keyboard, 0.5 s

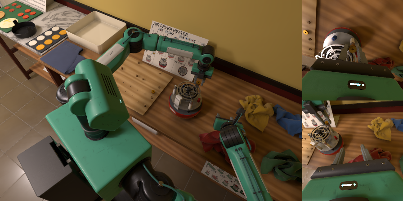R 358 787 465, 23 59 77, 96 0 -29, 52. L 286 843 737, 1 100 1, 94 -1 -35, 31. Base. Camera 1887, 1 81 58, 100 -1 0

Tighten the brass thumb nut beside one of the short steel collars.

L> e1 x31
